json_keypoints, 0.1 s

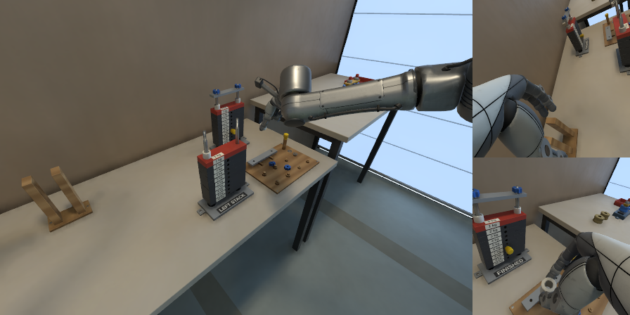R 766 -237 240, 22 33 -92, 85 -53 0, 8, tips 16 34 134, 17 68 135, 7 48 68, -11 47 60. L 536 418 372, -1 0 -100, -91 42 1, 62, tips 12 -12 134, 26 -90 135, 7 -90 135, -11 -43 71. Base. Head -11 36. Camera 141 -16 572, 79 -15 -59, -19 -98 0
{"right": {"points": [740.5, -276.9, 349.7, 754.4, -229.3, 239.5, 778.3, -244.4, 239.6], "thumb": [15.8, 33.7, 133.9], "index": [17.4, 67.9, 135.5], "middle": [7.0, 48.4, 67.7], "ring": [-10.8, 46.8, 60.2]}, "left": {"points": [536.6, 418.2, 492.2, 498.6, 435.1, 372.5, 572.8, 400.4, 372.0], "thumb": [12.2, -11.8, 133.8], "index": [25.9, -89.7, 135.0], "middle": [7.2, -90.0, 135.0], "ring": [-10.7, -43.2, 71.1]}, "base": [0.0, 0.0, 0.000], "head": [-0.191, 0.625]}

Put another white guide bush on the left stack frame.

{"right": {"points": [725.1, -247.9, 388.9, 737.1, -200.9, 278.7, 755.2, -209.6, 278.8], "thumb": [17.5, 49.9, 129.3], "index": [19.5, 52.0, 130.4], "middle": [6.9, 48.1, 68.4]}, "left": {"points": [536.6, 418.3, 491.8, 498.8, 435.1, 372.0, 572.6, 400.6, 371.6], "thumb": [11.7, -11.6, 133.8], "index": [25.9, -89.6, 135.0], "middle": [7.2, -90.7, 134.9], "ring": [-10.8, -43.2, 70.7]}}
